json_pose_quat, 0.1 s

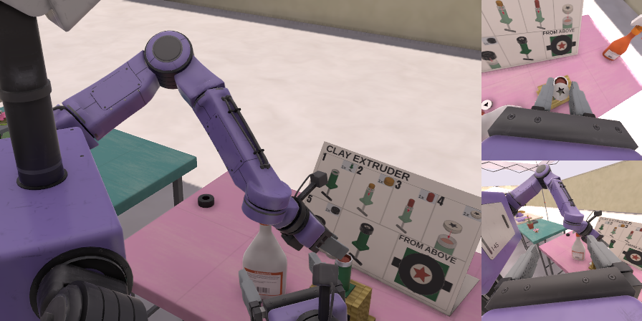R 335 -192 366, 14 99 -7, 99 -13 8, 94. L 563 10 210, 73 -2 -69, -2 -100 1, 32. Base. Camera 44 -737 875, 34 81 -47, 92 -39 0
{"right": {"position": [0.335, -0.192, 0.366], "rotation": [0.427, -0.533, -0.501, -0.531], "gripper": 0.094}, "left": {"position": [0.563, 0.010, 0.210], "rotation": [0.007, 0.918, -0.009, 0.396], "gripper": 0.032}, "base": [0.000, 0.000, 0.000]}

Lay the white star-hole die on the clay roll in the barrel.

{"left": {"position": [0.578, 0.010, 0.206], "rotation": [0.004, 0.918, -0.010, 0.397], "gripper": 0.022}}
